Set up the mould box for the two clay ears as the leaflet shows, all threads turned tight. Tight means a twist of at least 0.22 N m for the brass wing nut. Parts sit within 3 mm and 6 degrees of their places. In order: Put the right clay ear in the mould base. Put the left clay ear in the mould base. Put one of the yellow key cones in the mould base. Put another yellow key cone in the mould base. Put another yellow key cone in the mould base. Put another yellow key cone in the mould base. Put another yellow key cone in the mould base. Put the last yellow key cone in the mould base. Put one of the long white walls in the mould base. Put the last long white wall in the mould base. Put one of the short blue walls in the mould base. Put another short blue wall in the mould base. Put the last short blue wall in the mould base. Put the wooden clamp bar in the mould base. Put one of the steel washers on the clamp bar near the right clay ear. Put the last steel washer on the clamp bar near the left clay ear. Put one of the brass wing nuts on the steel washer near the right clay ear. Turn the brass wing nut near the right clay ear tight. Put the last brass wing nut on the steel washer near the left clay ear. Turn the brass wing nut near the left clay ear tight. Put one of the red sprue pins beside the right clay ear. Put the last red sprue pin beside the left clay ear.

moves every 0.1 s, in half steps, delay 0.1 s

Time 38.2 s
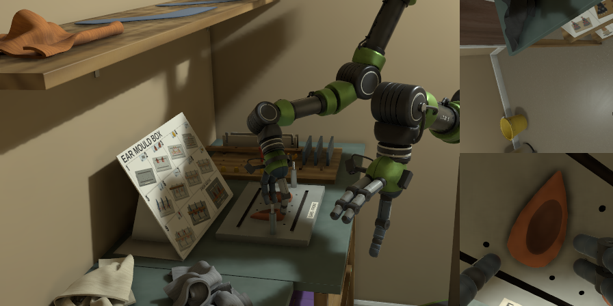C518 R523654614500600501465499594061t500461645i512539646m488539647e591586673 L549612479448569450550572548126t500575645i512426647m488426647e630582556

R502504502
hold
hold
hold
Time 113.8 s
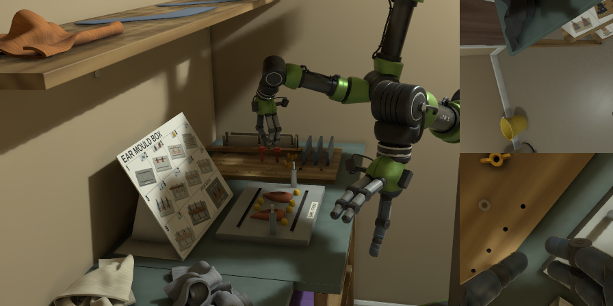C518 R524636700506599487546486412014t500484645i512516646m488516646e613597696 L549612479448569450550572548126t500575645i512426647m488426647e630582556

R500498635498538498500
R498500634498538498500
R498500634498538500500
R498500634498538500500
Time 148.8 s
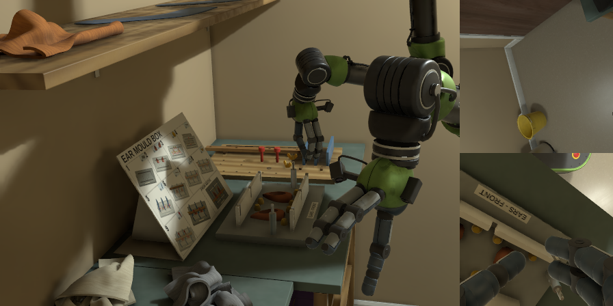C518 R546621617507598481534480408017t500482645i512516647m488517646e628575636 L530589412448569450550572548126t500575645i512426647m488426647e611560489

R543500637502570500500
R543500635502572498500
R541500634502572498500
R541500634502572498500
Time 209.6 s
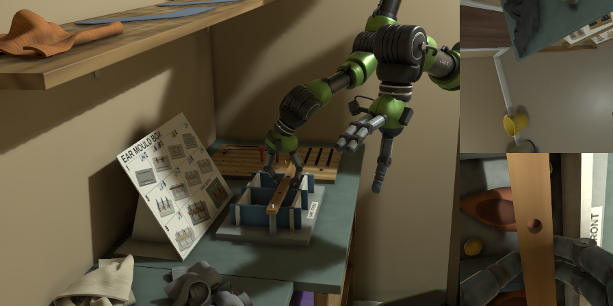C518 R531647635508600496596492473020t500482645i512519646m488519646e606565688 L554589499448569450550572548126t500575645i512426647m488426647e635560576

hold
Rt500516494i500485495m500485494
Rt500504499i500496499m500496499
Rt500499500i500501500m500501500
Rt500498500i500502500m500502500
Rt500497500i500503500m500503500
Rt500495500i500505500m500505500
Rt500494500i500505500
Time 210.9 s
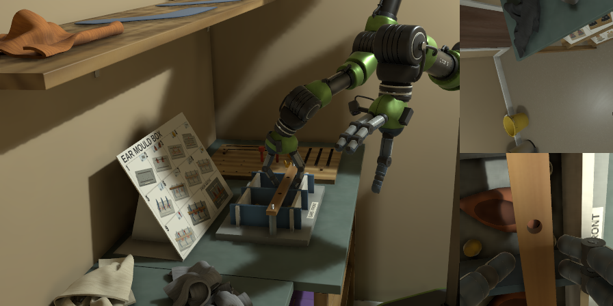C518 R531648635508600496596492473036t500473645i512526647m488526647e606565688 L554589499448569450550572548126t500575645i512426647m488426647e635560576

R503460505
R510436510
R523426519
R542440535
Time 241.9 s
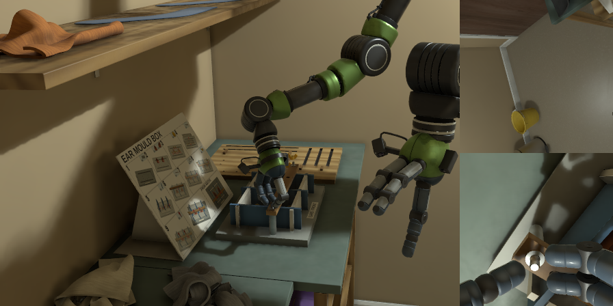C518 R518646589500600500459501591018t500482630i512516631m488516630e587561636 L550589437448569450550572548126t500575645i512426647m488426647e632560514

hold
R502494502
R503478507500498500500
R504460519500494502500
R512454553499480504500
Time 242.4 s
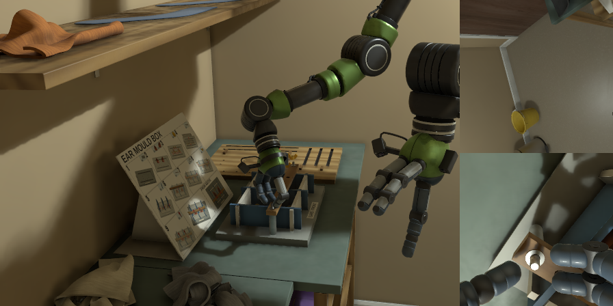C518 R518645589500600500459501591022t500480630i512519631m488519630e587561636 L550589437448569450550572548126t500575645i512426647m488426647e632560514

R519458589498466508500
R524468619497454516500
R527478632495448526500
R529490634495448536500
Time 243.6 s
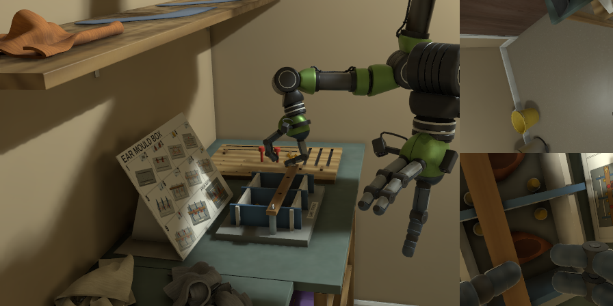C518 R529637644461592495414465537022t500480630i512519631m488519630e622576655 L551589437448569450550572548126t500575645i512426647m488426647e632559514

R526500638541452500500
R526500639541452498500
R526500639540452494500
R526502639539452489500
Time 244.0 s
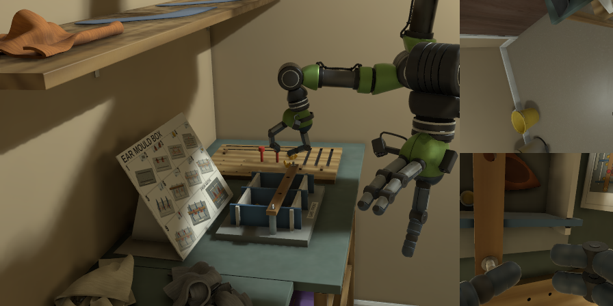C518 R533637667459591503409459504022t500480630i512519631m488519630e626576657 L550589437448569450550572548126t500575645i512426647m488426647e632559514

R526502638538452483500
R524510637533452476500
R522520637527452468500
R519538632514452460500
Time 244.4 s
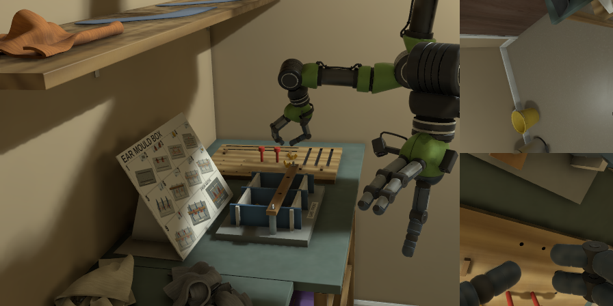C518 R537637690464593511410469471022t500480630i512519631m488519630e625576658 L551589437448569450550572548126t500575645i512426647m488426647e632559514

R517556622504454456500
R513580600494462456500
R510594575490472459500
R506582544488484467500
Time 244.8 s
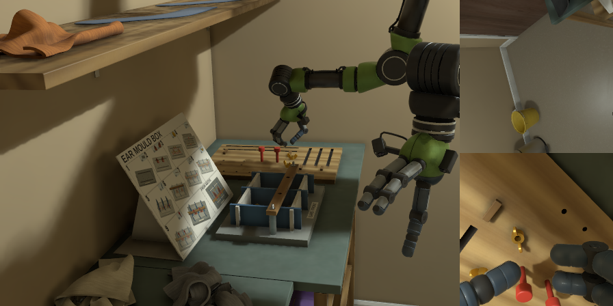C518 R540646710484598508416490447022t500480630i512519631m488519630e613574664 L550589437448569450550572548126t500575645i512426647m488426647e632559514

R504560521488492475500
R503530507
hold
hold
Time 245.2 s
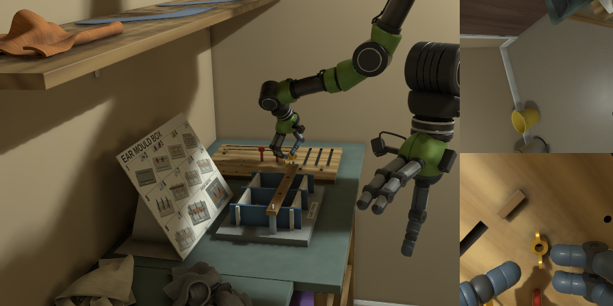C518 R541658716500600500419500441022t500480630i512519631m488519630e600568672 L550589437448569450550572548126t500575645i512426647m488426647e632560514

R502498500500500500500
hold
R500500500
hold
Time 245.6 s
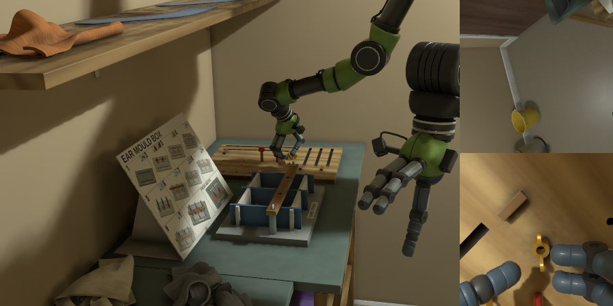C518 R541658715500600500419500441022t500480630i512519631m488519630e599568672 L551589437448569450550572548126t500575645i512426647m488426647e632560514

hold
R502502498
R500506498500498500500
R501510496
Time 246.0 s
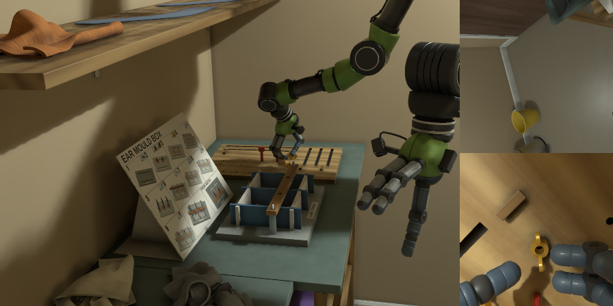C518 R541658715500600500419500441022t500480630i512519631m488519630e599568672 L550589437448569450550572548126t500575645i512426647m488426647e632560514

R500510498
R502510498
R502510500
R502512500
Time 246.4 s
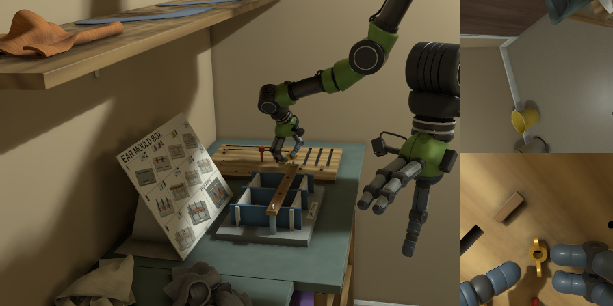C518 R541660715500600500420500440022t500480630i512519631m488519630e598567672 L550589437448569450550572548126t500575645i512426647m488426647e632560514

R502512500
R502512500
R502510500
R502510500
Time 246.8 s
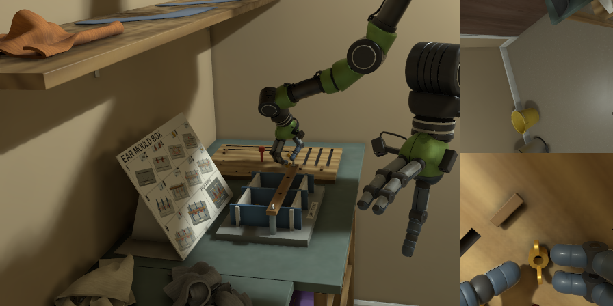C518 R541662715500600500420500440022t500480630i512519631m488519630e597567673 L550589437448569450550572548126t500575645i512426647m488426647e632560514

R502512500
R502512500
R502512498
R502508500
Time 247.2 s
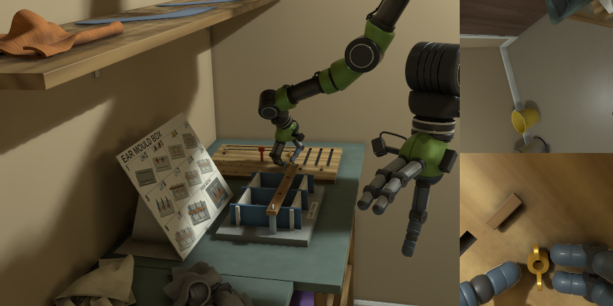C518 R541664715500600500420500440022t500480630i512519631m488519630e595566674 L550589437448569450550572548126t500575645i512426647m488426647e632560514

hold
R502500500
hold
hold
hold
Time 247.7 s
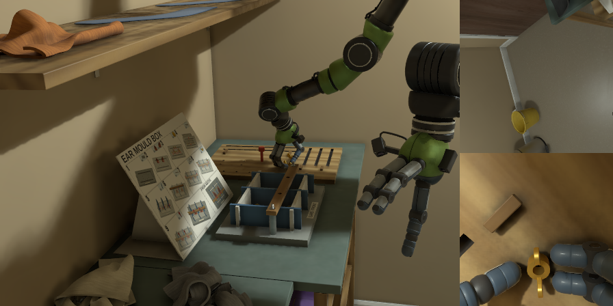C518 R541666715500600500420500440022t500480630i512519631m488519630e594565674 L550589437448569450550572548126t500575645i512426647m488426647e632560514

hold
R502498498
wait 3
Rt500504500i500495500m500496500
Rt500505500m500495500
Rt500505500i500495500
Rt500505500i500494500m500495500
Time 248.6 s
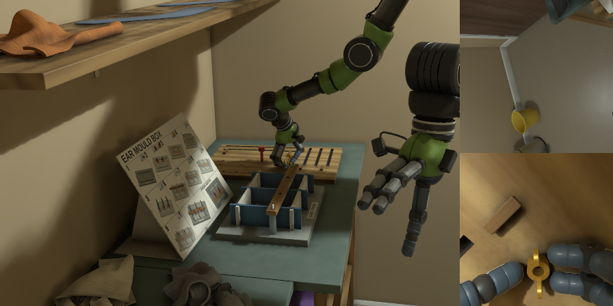C518 R541666715500600500420500440016t500483630i512516631m488516630e595565674 L550589437448569450550572548126t500575645i512426647m488426647e632560514

Rt500505500i500495500m500495500
Rt500501500i500494500m500498500
Rt500501499i500499499
Rt500503497i500498498m500498498
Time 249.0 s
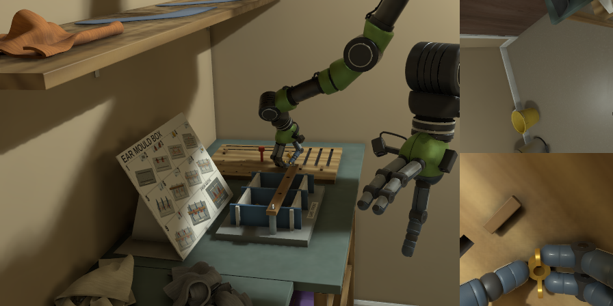C518 R541665715500600500420500440009t500486630i512511632m488513631e595565674 L550589437448569450550572548126t500575645i512426647m488426647e632560514

Rt500506496i500498497m500496497
Rt500505497i500498498m500497498
Rt500504499
R502494500t500503499
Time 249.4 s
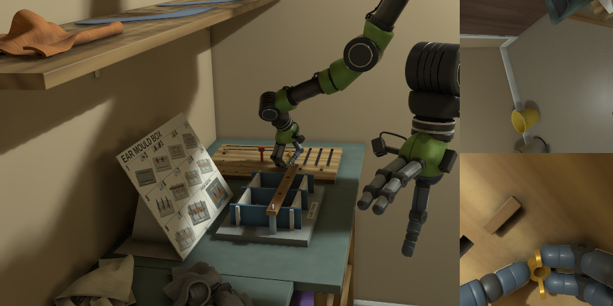C518 R541666715500600500420500440008t500487628i512511630m488513630e595565674 L550589437448569450550572548126t500575645i512426647m488426647e632560514

R502488500
R502472498
R503452496
R503422486500496500500
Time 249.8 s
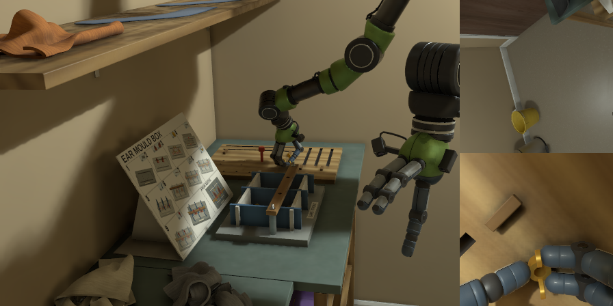C518 R541664715500600500420500440008t500487629i512511630m488513631e596566673 L550589437448569450550572548126t500575645i512426647m488426647e632560514

R501398474500492500500
R502390449500486500500i500497499m500496498
R504396425500480500500t500504498m500495498
R503418399500472500500t500505498
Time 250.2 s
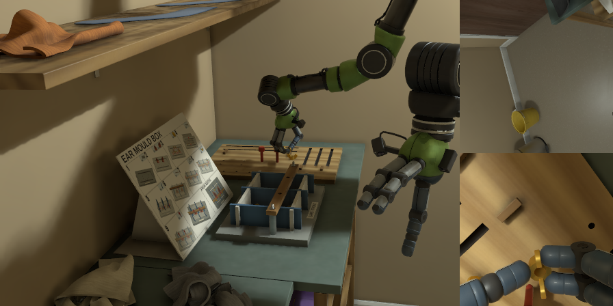C518 R541650711500600500422500437008t500487629i512511630m488513630e604570668 L550589437448569450550572548126t500575645i512426647m488426647e632560514

R503442378498466500500
R502468366498462500500i500496499
R502486362498460500500i500496498
R502498366500460500500
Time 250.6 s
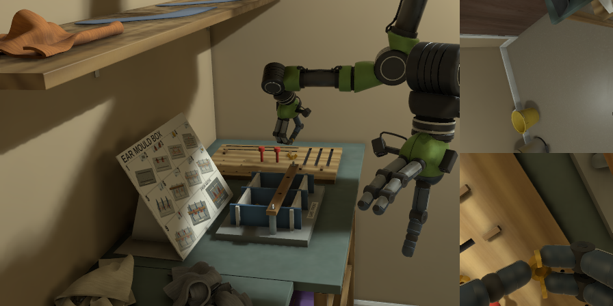C518 R541639696500600500432500427007t500488629i512511631m488513631e613574660 L550589437448569450550572548126t500575645i512426647m488426647e632560514

R502506374498462500500
R503514401498470500500
R504520429498480500500
R501516462498488500500
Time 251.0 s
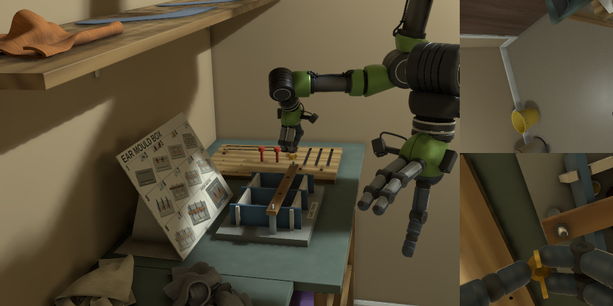C518 R541639672500600501452501412007t500488629i512510630m488513631e619575656 L550589437448569450550572548126t500575645i512426647m488426647e632559514

R501510484t500502499i500498499m500496498
hold
hold
hold
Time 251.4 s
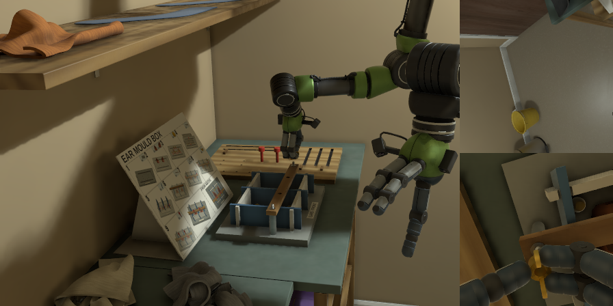C518 R541641667500600500456500410007t500487629i512510631m488513631e619575655 L550589437448569450550572548126t500575645i512426647m488426647e632560514

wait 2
R502502500498500502500
R502506500493502507500
R502510500491502506500
R504512503
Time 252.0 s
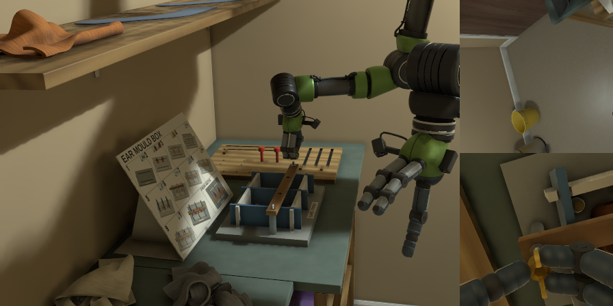C518 R541641666499600499456498410007t500487629i512510631m488513631e620575655 L550589437448569450550572548126t500575645i512426647m488426647e632560514

R502512502
R502512502
R502512500500500502500
R502512500
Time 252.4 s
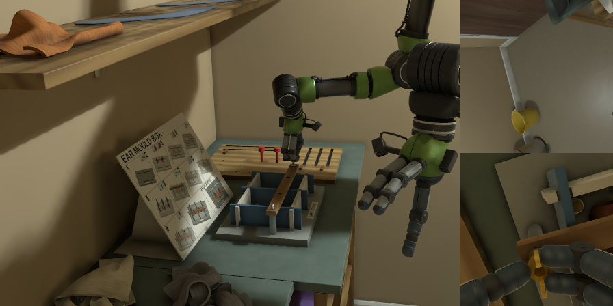C518 R541644667498600496456495411007t500487629i512510631m488513631e620575655 L551589437448569450550572548126t500575645i512426647m488426647e632560514

R502510500
hold
hold
hold
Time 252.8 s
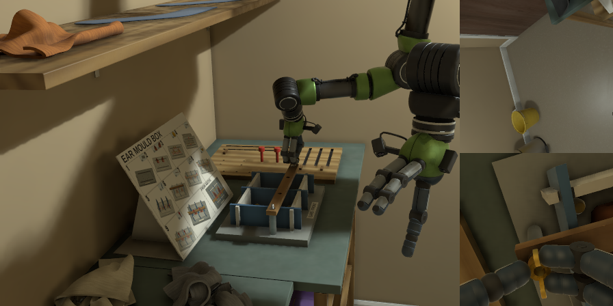C518 R541645666497600495456495411007t500487629i512510631m488512630e621575655 L550589437448569450550572548126t500575645i512426647m488426647e632560514

R502498500505500495500i500499499m500497498
R504496501510498492500t500501500i500499500m500499500
R506486499512484492500t500499500i500501500m500501500
R509476496509470496500t500498500i500502500m500502500
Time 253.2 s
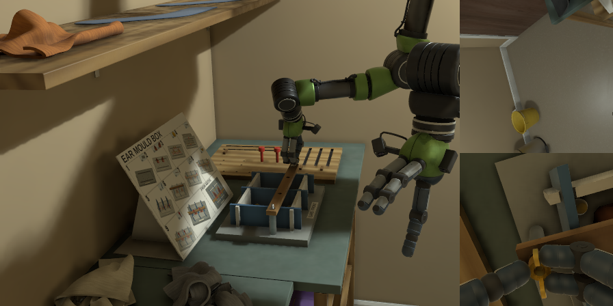C518 R541645667499600499456499410008t500487630i512511631m488513631e619575655 L550589437448569450550572548126t500575645i512426647m488426647e632560514

R506472481507458497500t500496499i500504499m500503499
R498478467506452499500t500494500i500507500m500505500
R489484453506452499500t500487500i500515500m500513500
R482490448506452499500t500486500i500516500m500514500
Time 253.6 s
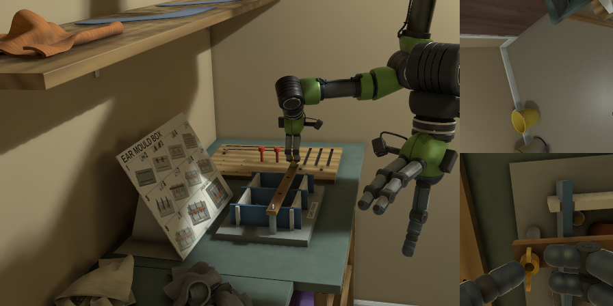C518 R541641663501600503478503403018t500482629i512516630m488517630e622576654 L551589437448569450550572548126t500575645i512426647m488426647e632560514

R484500454506452499500m500511500
R490508466506452501500
R502520480506452501500t500498500
R507526493504454501500
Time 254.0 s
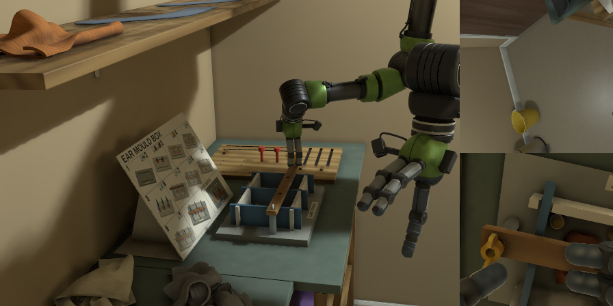C518 R539642656500600507506507400043t500469629i512530630m488529631e623576653 L550589437448569450550572548126t500575645i512426647m488426647e632559514

R502522513502466500500
R492512529
R494504540
R506502544
